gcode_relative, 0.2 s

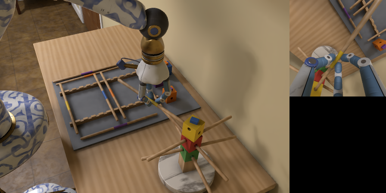R 539 -148 213, 0 -1 -100, 92 39 0, 14, tips 0 -14 147, 12 9 146, -13 9 147. Base. Camera 272 -706 807, 29 67 -68, 92 -40 0

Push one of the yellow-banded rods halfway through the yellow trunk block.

G91 G1 X5.9 Y-14.5 Z0.7 A0.3 B0.2 C0.0 S11.8
